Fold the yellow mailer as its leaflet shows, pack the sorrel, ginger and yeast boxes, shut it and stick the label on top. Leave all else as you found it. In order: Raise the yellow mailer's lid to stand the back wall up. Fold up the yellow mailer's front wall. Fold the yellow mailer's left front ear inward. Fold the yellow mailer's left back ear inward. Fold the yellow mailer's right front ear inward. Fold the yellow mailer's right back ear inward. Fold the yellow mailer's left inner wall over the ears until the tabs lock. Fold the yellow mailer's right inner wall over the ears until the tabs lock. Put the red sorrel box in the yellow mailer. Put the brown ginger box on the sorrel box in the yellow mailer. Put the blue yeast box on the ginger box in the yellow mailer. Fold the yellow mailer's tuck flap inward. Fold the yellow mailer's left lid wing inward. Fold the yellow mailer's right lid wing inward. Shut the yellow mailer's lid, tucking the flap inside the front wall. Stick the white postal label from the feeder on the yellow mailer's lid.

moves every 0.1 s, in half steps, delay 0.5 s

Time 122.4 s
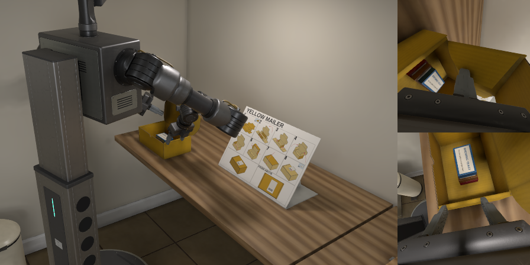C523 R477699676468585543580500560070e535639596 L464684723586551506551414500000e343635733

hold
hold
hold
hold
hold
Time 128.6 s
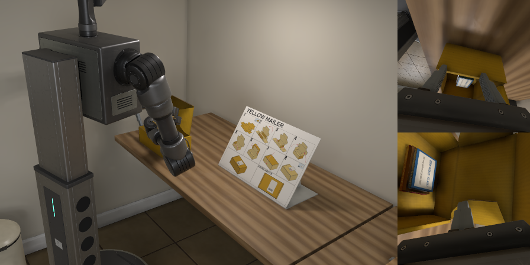C523 R483685701530550581514414548000e488676590 L441700725532585458580500560070e364619742

hold
hold
hold
hold
hold
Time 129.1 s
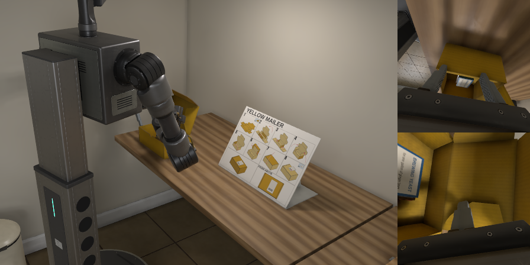C523 R486686706530550581514414548000e491675592 L441700725532585458580500560070e364619742

hold
hold
hold
hold
hold
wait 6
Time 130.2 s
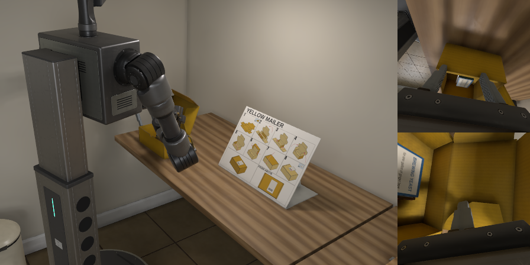C523 R486686706530550581514414548000e491675591 L441700725532585458580500560070e364619742

hold
R505504508
R507506510
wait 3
R473496482
R443492458
R419496432
R416500420502500500500
R435484435516496501500
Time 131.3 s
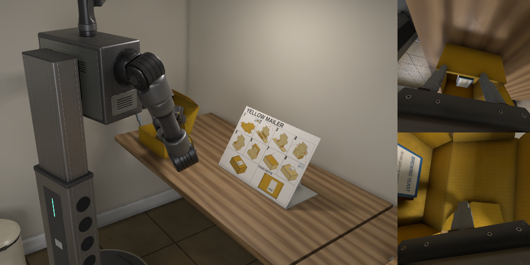C523 R487687706530550581515414548000e491675592 L441700725532585458580500560070e364619742

R461454461535490505500e520502442
R483412489551484510500e577484454
R490380505559474515500e610466469
R493376519556462522500e650438488
R498390524546450527540e679408504
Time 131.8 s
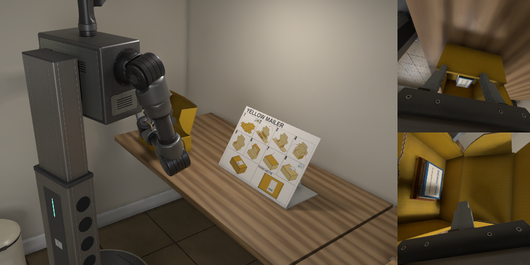C523 R471685692529549582514413547000e479679584 L441700725532585458580500560070e364619742

R502410530523440532540
R507428534499436536540
R517446539477442536532
R523464542459450535500
R530476546446460532500
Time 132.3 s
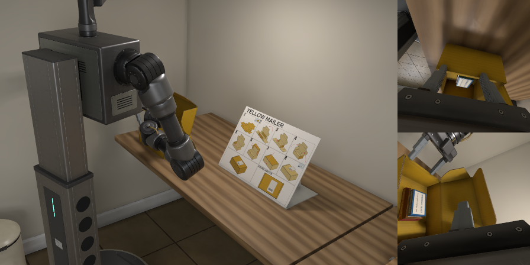C523 R466659691506510599521403509000e509668579 L441700725532585458580500560070e364619742

R536488547436470529500
R542498549430486525500
R544504551427502520500
R544508553427514518500e497400587
R544510551429520517500
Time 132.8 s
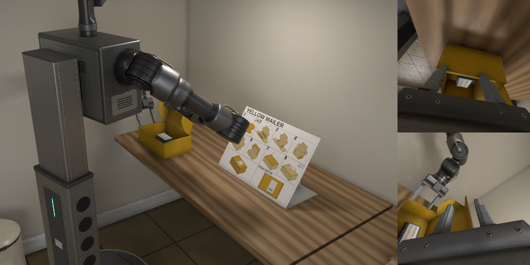C523 R469644699457514589542415534044e542630591 L441700725532585458580500560070e364619742

R546514551431528517500
R548520552435536515500
R548528554437540513500
R546528551441540511500
R531520532460526505500
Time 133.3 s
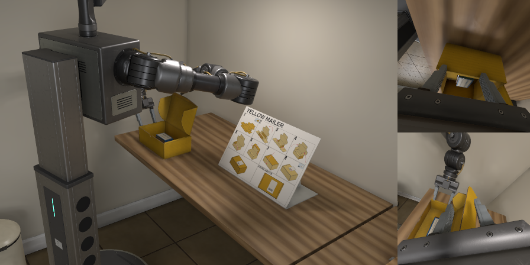C523 R479643711447551568555460573044e545604612 L441700725532585458580500560070e364619742

R513510515484512501500
hold
hold
R504504502
R502518502
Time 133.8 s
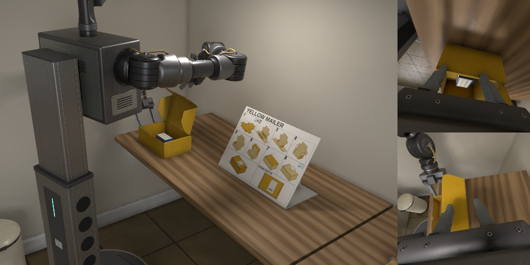C523 R490648723457577547578507562044e533592632 L441700725532585458580500560070e364619742

R498542500
R491552493
R481544485
R470534478
R462532475e507524485
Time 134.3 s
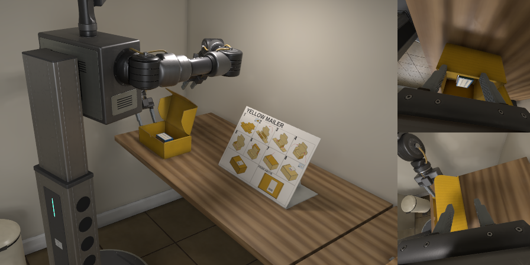C523 R490649724458578546580508559044e533593632 L441700725532585458580500560070e364619742

R460530473e507518485
R460524473502500498500
R458524471502500496500
R458524471504500494500
R458526471505500492500
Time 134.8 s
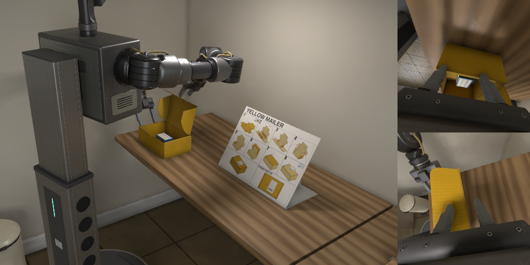C523 R484659719458578546580508559044e534601630 L441700725532585458580500560070e364619742

R458532471505500490500
R458536471507500487500
R462538475509500485500
R464542477511500483500
R466548477513500481500
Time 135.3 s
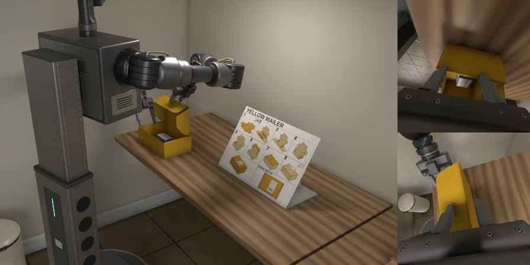C523 R474664711461578548580504559044e535605627 L441700725532585458580500560070e364619742

R470550480515500481500
R475550484514500479500e482540505
R481546487514500477500e479536508
R485542491514500477500e478538506
R490540495516500477500e480544498
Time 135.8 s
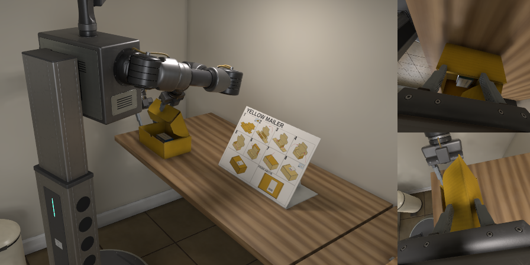C523 R462673703472578556580487559045e533613627 L441700725532585458580500560070e364619742

R492540497518500475500e481546493
R492540497516500475500
R490540495514500477500
R494532496511500483500
R500518500505500490500
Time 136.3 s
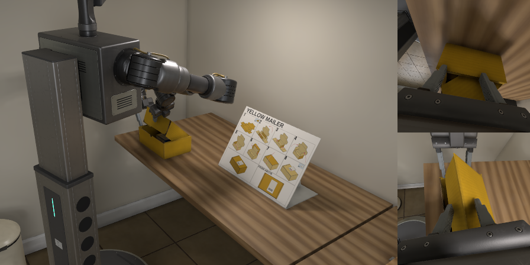C523 R457682699485574566576466556045e528623628 L441700725532585458580500560070e364619742

hold
hold
hold
R496508496496502500518
R485512489492506499500
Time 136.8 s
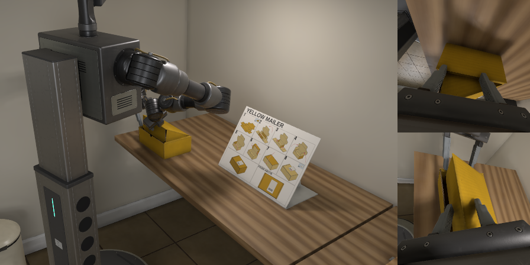C523 R454689697497566575568446550045e524630628 L441700725532585458580500560070e364619742

R477518488488506497500
R481522489484508499500
R487536493477506512500
R491548493470506522500 L502522500
R496546496474504522500 L502508502502502502500
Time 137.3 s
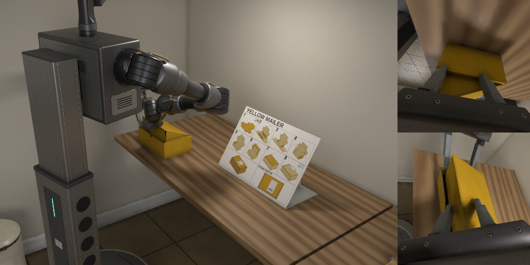C523 R453690696500568574568446550052e522633627 L441700725532585458580500560070e364619742

R496536498481502517500 L499488508
R500522500 L486458527
R500508500 L467432547
L444430556
L436446555
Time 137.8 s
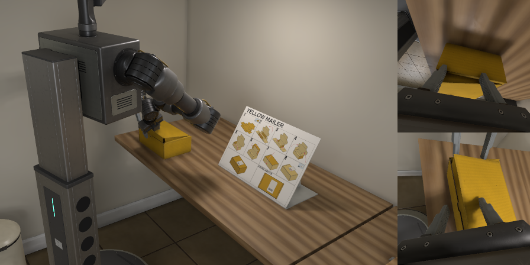C523 R449699693495580559575464555063e511650622 L441700725531585458580500560070e364619742

L455470538
L483490517
L500500502
hold
hold
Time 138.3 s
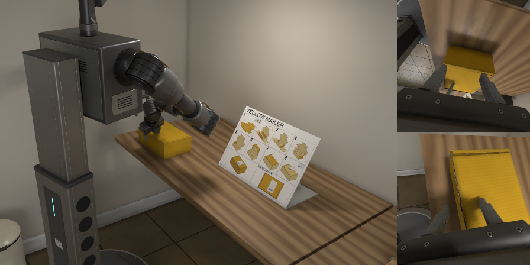C523 R449701693493582556576468556063e511650621 L430685737531586458580500560070e355609745

hold
hold
L498500498
hold
hold
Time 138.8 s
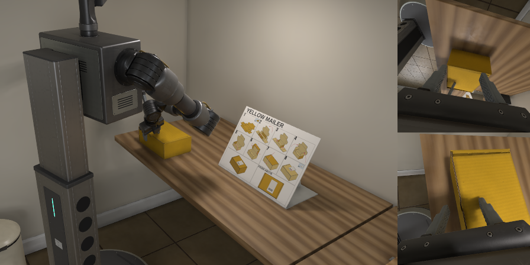C523 R449701693492582556576468556063e511650621 L429685738531586458580500559070e354608745

L500500498
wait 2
R500468500 L520508525519490486462
R504438500498500502500e499470538 L540514551536480475500
R526438498494498504500e529442538 L547514563544474469500
R552462494488498507500e564422519 L547512567546472466500
R579484488483498511500e581428486 L549512564546470466500
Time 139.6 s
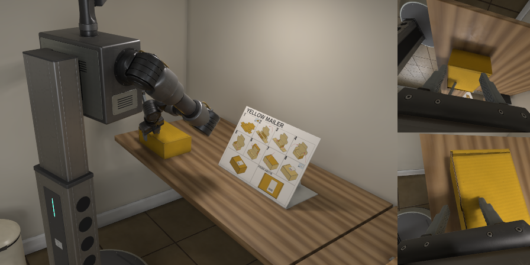C523 R449701693492582556576468556063e511650621 L429685738531586458580500559070e353608745

R595494485481498515460e579446460 L551510564546472466500
R603498482481498515460e570462446 L547508565546472466500
R601498484481496515460 L543506565546472466500
R599498484479496516460 L541506565545470464500e500564472
R591500485481498514463 L541506563546470466500e516570469
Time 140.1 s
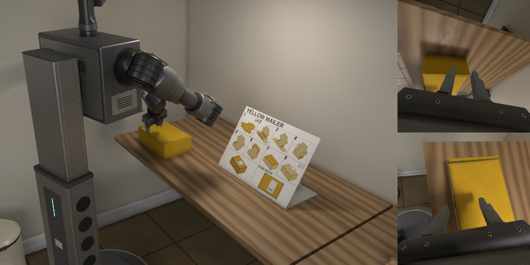C523 R456691692489585552577474559063e520637626 L439688751554584493565464567032e342615742

R560500491489498509500 L539506563546472466500e533578465
R524502496 L537504557544474469500
R504500500498500500500 L519502537531482480500
hold
hold
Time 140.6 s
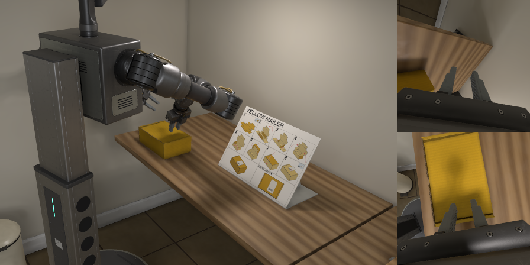C523 R481690688476590536577496563023e535628614 L450690767572559537532424557032e341629736

hold
hold
hold
hold
L500500500
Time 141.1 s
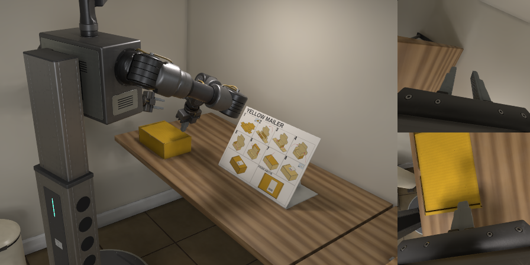C523 R487690688473591532577500564000e536627613 L456690777572534560511409539032e347640731

hold
hold
hold
hold
R498498496
hold
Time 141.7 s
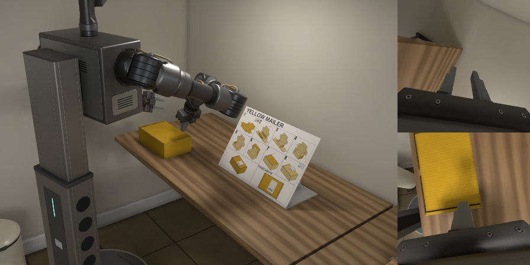C523 R487690688473591533577500564000e536627613 L456690777572534560511409539032e348640730

hold
R500500498
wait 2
B500500499
B500500492
B500500480
L504500498 B500500466
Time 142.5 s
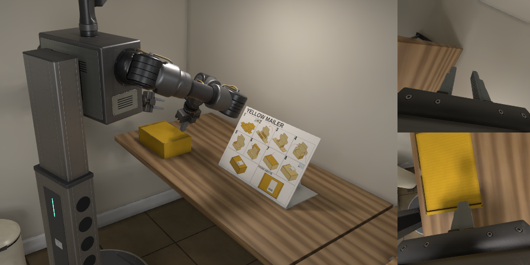C523 R486690687473591533577500564000e536627613 L456690777572534560511409539032e348640730

B500500455
R504500498 B500500445
R502500498 L502498498 B500500436
B500500430
R500500498 L502498498 B500500425
B500500423
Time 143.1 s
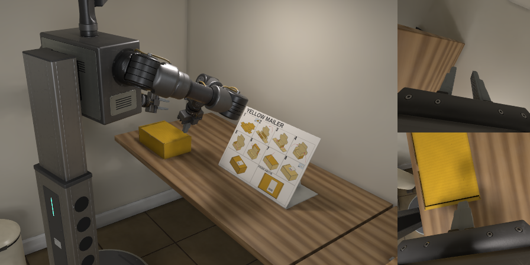C523 R492690681476591534582500558000e537627600 L469691772577534554513409538032e360640734

B500500425
B500500426
B500500430
B500500437
B500500446
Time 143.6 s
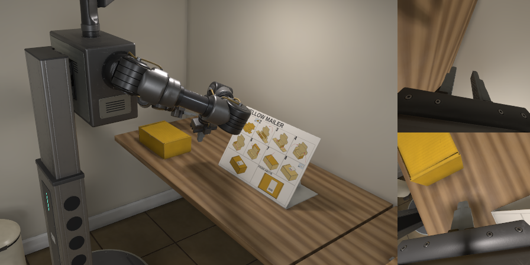C523 R511690653485591539594500535000e532627563 L512690748588534533523409534032e398640740

L498500502 B500500455
B500500466
R498500502 L498500504 B500500479
R498500504
L496500504
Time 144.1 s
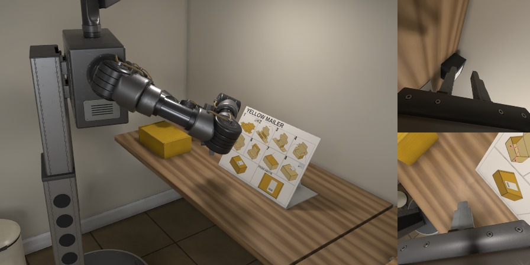C523 R521690622496591542600500510000e519627531 L546690713593534509531409527032e433640735

hold
hold
hold
hold
L523522480
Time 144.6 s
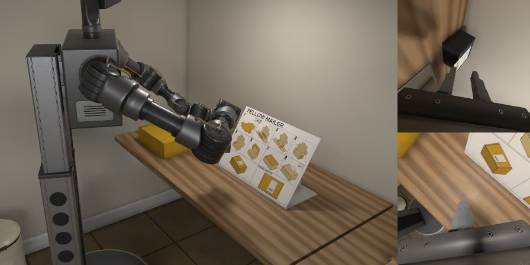C523 R522690611500591542600500501000e514627523 L556690700594534501533409524032e442640733

L547542464
L561546455
L559534463500498500500
L560522473
L557512484
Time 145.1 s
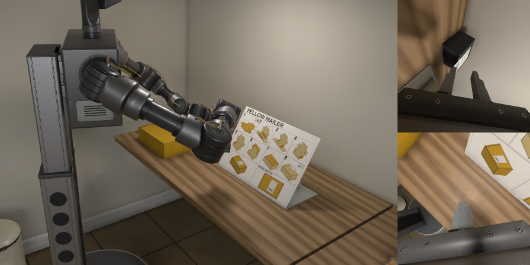C523 R522690612500591542600500501000e514627523 L557692700594534501533409524032e443641731

L552504494
L540498499500500500490
L522492500
L508490499
L500492500
